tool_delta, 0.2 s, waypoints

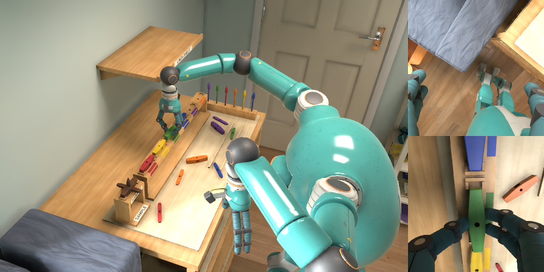R -97 914 1300, 1 100 -7, 95 -3 -31, 17, tips 0 -16 145, 12 18 146, -12 18 146. L 109 771 683, 0 100 0, -23 0 97, 126, tips 0 75 145, 12 -74 147, -12 -74 147. Base. Camera 1063, 3 59 81, 100 -4 0

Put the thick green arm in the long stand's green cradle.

R507499503500504502486t500513495i500490496m500490496 L500500500 B500500500
